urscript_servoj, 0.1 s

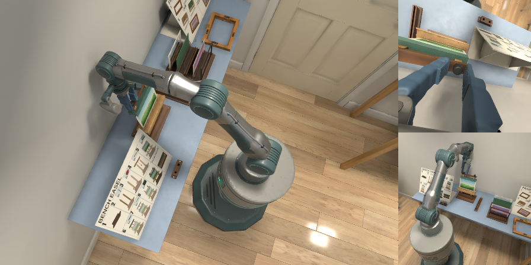R joints 25 38 66 6 90 -3, 583 -233 299, -17 20 -96, 40 91 12, 32. Torso joints 130. Base. Camera 427 320 1525, -10 -33 -94, -99 5 9
servoj([0.4437, 0.6649, 1.1446, 0.1093, 1.5724, -0.0607])
rq_move(163)
set_torso([0.130])
set_base([0.000, 0.000, 0.0000])

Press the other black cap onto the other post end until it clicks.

servoj([0.4444, 0.6668, 1.1235, 0.1091, 1.5914, -0.0594])
